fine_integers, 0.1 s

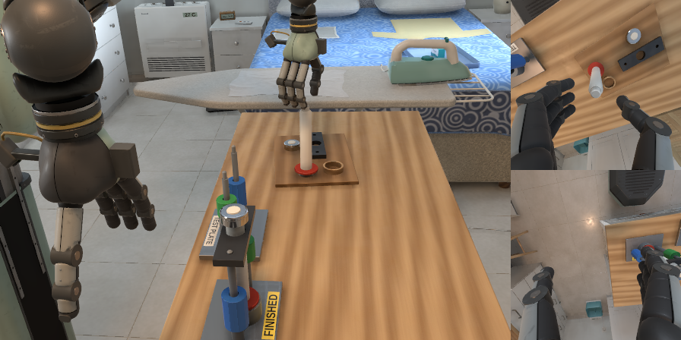R 433 -440 1161, 0 0 -100, 0 100 0, 126, tips 0 -75 145, 23 74 147, 0 74 147, -23 74 147. L 566 285 1077, 0 -1 -100, 44 90 0, 63, tips 0 41 145, 23 -40 146, 0 -40 147, -23 -39 147. Base. Camera 699 -846 1494, -20 86 -47, 98 19 -6
43327,-44040,116076,2,-31398,-27,12610,0,-7532,14508,2303,7365,14673,0,7366,14673,-2303,7366,14673,56552,28478,107733,7050,30565,-75,6346,0,4103,14481,2303,-4010,14650,0,-4012,14671,-2303,-3936,14662,0,0,0

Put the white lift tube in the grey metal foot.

43352,-44004,116074,3,-31397,-31,12610,0,-7528,14510,2303,7361,14675,0,7361,14675,-2303,7361,14675,56565,28392,106482,7035,30494,-21,6133,0,3903,14481,2303,-3810,14650,0,-3812,14671,-2303,-3736,14662,-1,1,-2
